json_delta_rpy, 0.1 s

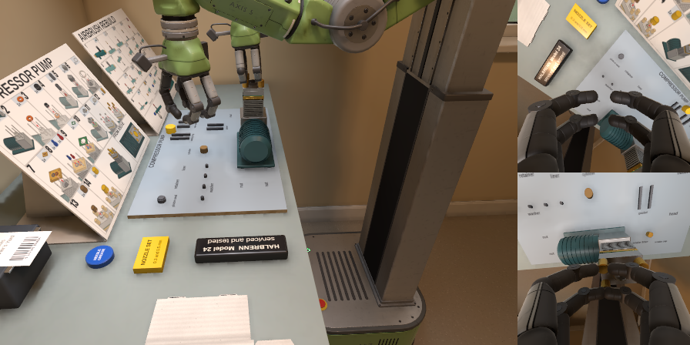R 365 -3 997, -12 1 -99, -6 -100 0, 10, tips 18 -13 131, 18 13 131, -18 7 130, -18 -5 130. L 490 238 1007, 0 0 -100, 65 -76 0, 15, tips 19 15 131, 18 -16 131, -18 -15 130, -18 15 130. Base. Camera 389 846 1278, -4 -83 -55, -100 5 0

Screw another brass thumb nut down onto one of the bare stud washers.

{"right": {"position": {"x": 2.3, "y": 3.3, "z": 0.0}, "rotation": {"roll": 0.0, "pitch": 0.0, "yaw": -11.7}, "grip": 0.00}}
